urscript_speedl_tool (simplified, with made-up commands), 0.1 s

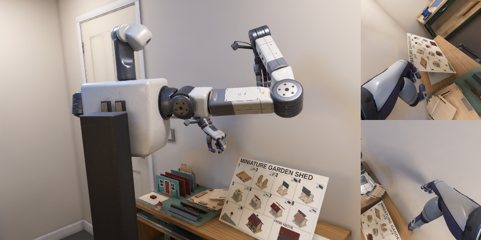R 338 78 1310, 0 100 0, 38 0 92, 96, tips 15 -12 123, 21 106 124, 4 106 125, -13 107 122, -28 104 102. L 150 390 1410, 8 100 1, -69 5 72, 8, tips 18 -30 106, 18 -63 108, 6 -44 74, -10 -40 66, -21 -39 60. Base. Camera 668, -1 15 99, 100 7 0

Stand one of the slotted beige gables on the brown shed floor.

right: speedl(in_tool([0.000, 0.000, 0.036, 0.00, 0.00, 0.00]), a=5)
right: rq_move(0)
right: set_thumb([0.000, 0.000, 0.000])
right: set_index([0.000, 0.000, 0.000])
right: set_middle([0.000, 0.000, 0.000])
right: set_ring([0.000, 0.000, 0.000])
right: set_little([0.000, 0.000, 0.000])
left: speedl(in_tool([0.000, 0.000, 0.000, 0.00, 0.00, 0.00]), a=5)
left: rq_move(233)
left: set_thumb([0.000, 0.000, 0.000])
left: set_index([0.000, 0.000, 0.000])
left: set_middle([0.000, 0.000, 0.000])
left: set_ring([0.000, 0.000, 0.000])
left: set_little([0.000, 0.000, 0.000])
set_base([0.000, 0.000, 0.00])
